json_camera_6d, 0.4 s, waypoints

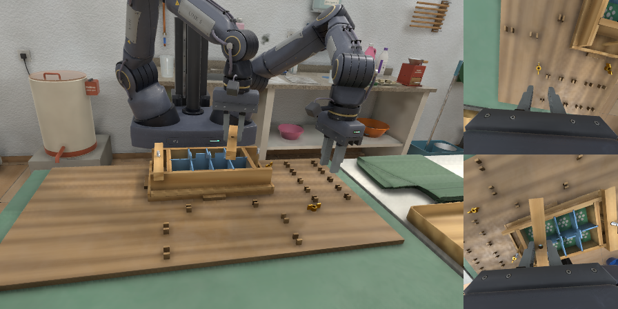R 3 -49 755, -8 90 43, -100 -9 0, 23. L 241 23 706, -7 90 43, -32 -43 84, 30. Base. Camera 452, 7 -90 -43
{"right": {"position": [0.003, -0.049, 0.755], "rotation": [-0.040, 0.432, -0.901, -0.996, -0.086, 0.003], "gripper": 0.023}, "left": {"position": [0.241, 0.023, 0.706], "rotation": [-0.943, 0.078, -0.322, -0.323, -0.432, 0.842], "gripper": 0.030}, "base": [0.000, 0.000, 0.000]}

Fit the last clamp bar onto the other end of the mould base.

{"right": {"position": [0.076, -0.043, 0.814], "rotation": [0.202, 0.435, -0.877, -0.977, 0.025, -0.213], "gripper": 0.000}, "left": {"position": [0.241, 0.023, 0.707], "rotation": [-0.943, 0.078, -0.323, -0.323, -0.432, 0.842], "gripper": 0.030}, "base": [0.000, 0.000, 0.000]}
